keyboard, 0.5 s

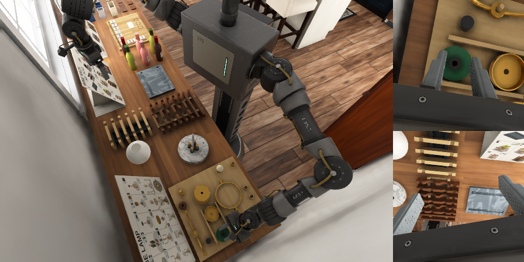R -425 660 675, 0 100 0, -72 0 69, 110. L 127 1013 52, -47 85 -24, -46 -1 89, 34. Base. Camera 1079, 0 87 49, 100 0 0

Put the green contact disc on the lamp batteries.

L> d1 f32
